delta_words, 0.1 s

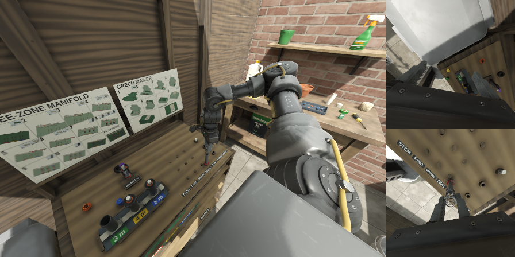R 80 523 474, 0 100 -1, -29 1 96, 26. L -522 345 -21, 0 100 0, -7 0 100, 110. Base. Camera 691, 0 64 77, 100 0 0

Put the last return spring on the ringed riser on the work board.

R down 19 tipaway 0 close 5 L right 0
